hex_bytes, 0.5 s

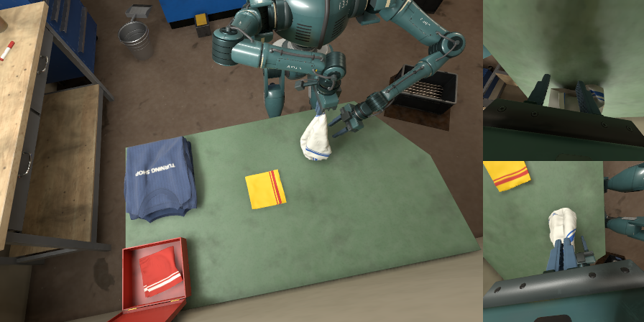R 215 756 500, 2 100 -1, -15 1 99, 4. L 333 995 552, -58 81 -11, 19 1 -98, 49. Base. Camera 1843, -7 92 38, 100 8 0

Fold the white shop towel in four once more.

800800800800800800F166E08088D181983583194F800800800
